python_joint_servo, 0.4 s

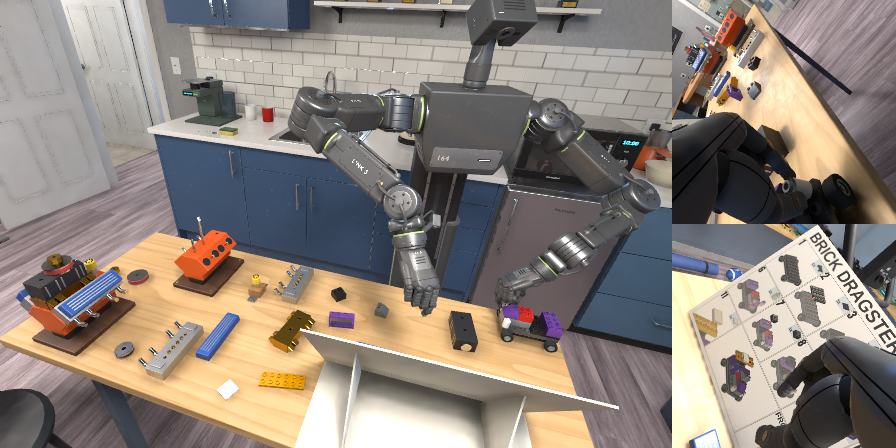R joints 103 48 -123 104 61 -38 54, 563 -181 1042, 0 0 -100, 94 34 0, 18, tips 13 18 105, 13 60 105, 6 36 62, -9 34 55, -18 33 50. L joints 40 49 -70 110 75 -46 -53, 408 88 907, 21 -6 -98, 13 99 -3, 5, tips 13 -26 104, 14 -49 105, 6 -38 53, -9 -35 47, -18 -35 43. Torso joints 841. Base. Camera 1057 -343 1508, -86 -2 -51, -4 100 4
right.servo_j([1.802, 0.841, -2.139, 1.824, 1.070, -0.666, 0.936])
right.gripper.move(0.018)
right.move_thumb(0.013, 0.018, 0.105)
right.move_index(0.013, 0.060, 0.105)
right.move_middle(0.006, 0.036, 0.062)
right.move_ring(-0.009, 0.034, 0.055)
right.move_little(-0.018, 0.033, 0.050)
left.servo_j([0.702, 0.852, -1.230, 1.917, 1.316, -0.807, -0.928])
left.gripper.move(0.005)
left.move_thumb(0.013, -0.026, 0.104)
left.move_index(0.014, -0.049, 0.105)
left.move_middle(0.006, -0.038, 0.053)
left.move_ring(-0.009, -0.035, 0.047)
left.move_little(-0.018, -0.035, 0.043)
torso.move(0.841)
base.move(0.000, 0.000, 0.000)

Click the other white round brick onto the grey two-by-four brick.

right.move_ring(-0.009, 0.034, 0.056)
right.move_little(-0.017, 0.033, 0.049)
left.servo_j([0.697, 0.850, -1.232, 1.913, 1.314, -0.802, -0.932])
left.gripper.move(0.000)
left.move_thumb(0.014, -0.037, 0.100)
left.move_index(0.015, -0.039, 0.102)
left.move_middle(0.006, -0.037, 0.054)
